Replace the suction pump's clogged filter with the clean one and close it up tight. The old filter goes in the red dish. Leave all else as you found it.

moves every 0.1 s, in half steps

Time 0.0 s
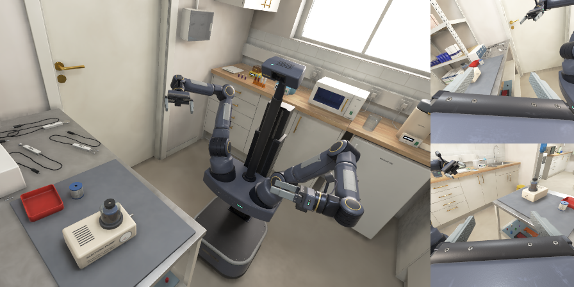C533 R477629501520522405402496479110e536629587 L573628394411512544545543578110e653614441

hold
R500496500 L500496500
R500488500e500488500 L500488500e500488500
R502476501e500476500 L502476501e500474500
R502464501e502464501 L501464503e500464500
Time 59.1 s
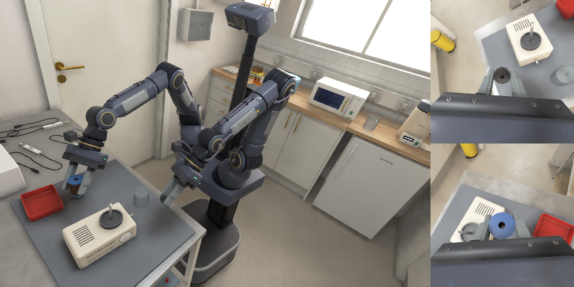C533 R415642371483575436403500526040e466579473 L485639371451571449456530585031e565558445

R404536526500526500500
R399536527500526500500
R399536529500526500500
R401536528500526500500
R403540528499526502500
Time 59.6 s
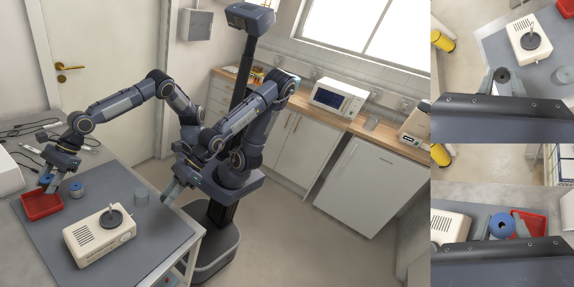C533 R389652377468575442412500548040e458587468 L485639371451571449456530585031e565558445

R413550525499524502500
R428562521500522500500
R456564513500512500500
R481558509
R494534505
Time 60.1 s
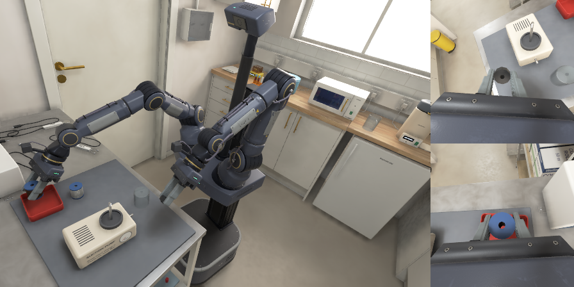C533 R372668382460575448421500561040e451598463 L485639371451571449456530585031e565558445

hold
hold
hold
hold
R501522503500502500500
R501546503
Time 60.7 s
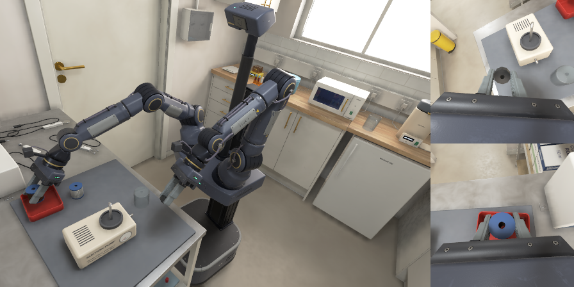C533 R372673382459575448421500561040e450599462 L485639371451571449456530585031e565558445

R501550503500500500500
R502536501
R504518501
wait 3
R499500502500500500517
hold
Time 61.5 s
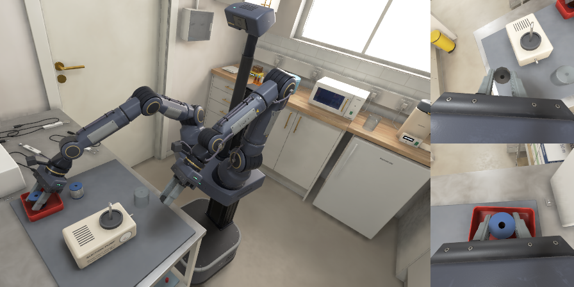C533 R372680382460575447421500561040e448603461 L485639371451571449456530585031e565558445

hold
hold
hold
hold
R508484509
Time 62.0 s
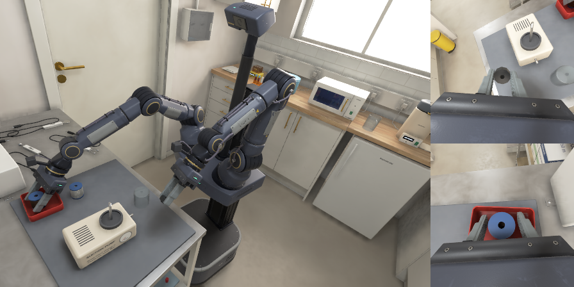C533 R372680382460575448421500561057e448603461 L485639371451571449456530585031e565558445

R517466520
R525444533
R531432541
R539432548
R550440554
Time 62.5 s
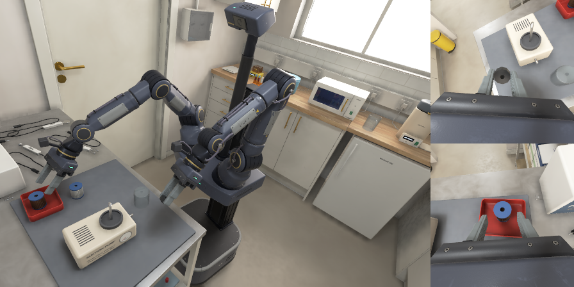C533 R381665392459575447421500561057e455588469 L485639371451571449456530585031e565558445

R559458558499502502500
R568486557497504503500e554446536
R573506554495506503500e551456531
R573512554497506503500
R568512551497506503500
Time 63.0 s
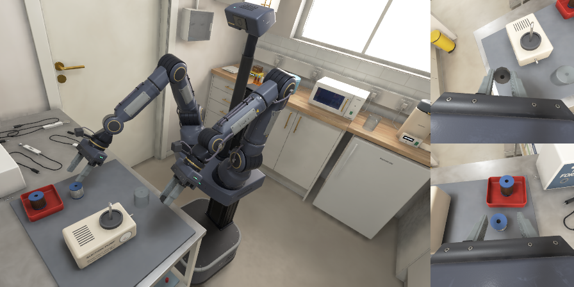C533 R399663407455572447423500564057e468573480 L485639371451571449456530585031e565558445

R558510541
R540508527497502501500
R517504512
hold
hold
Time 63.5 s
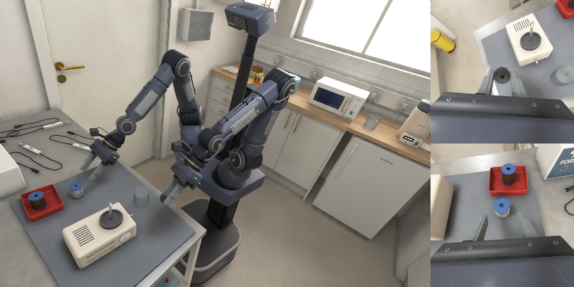C533 R406664411453570446424500565057e471569485 L485639371451571449456530585031e565558445

R501498503
R494510494500500500506
R480530477
R470548463
R463556457
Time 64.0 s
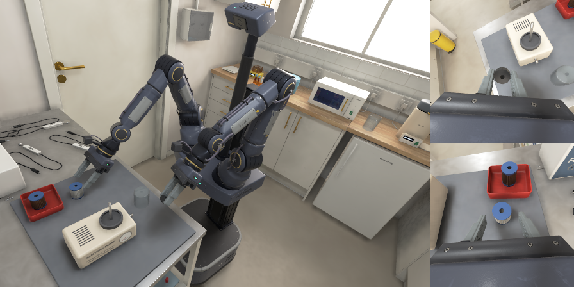C533 R401672405453571447424500566063e466574480 L485639371451571449456530585031e565558445

R466552460500500500500
R472542468
R483526480
R492512491
R500500500
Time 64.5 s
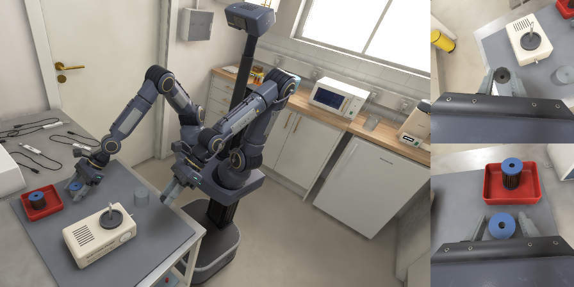C533 R396680399454571447424500566063e458583472 L485639371451571449456530585031e565558445

hold
hold
R501498503500500500474
hold
hold
hold
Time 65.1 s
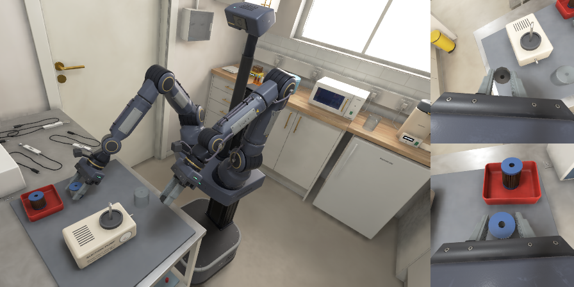C533 R396680399454571447424500566051e458583472 L485639371451571449456530585031e565558445

hold
hold
R500486500
R500462500
R510434495500496500500
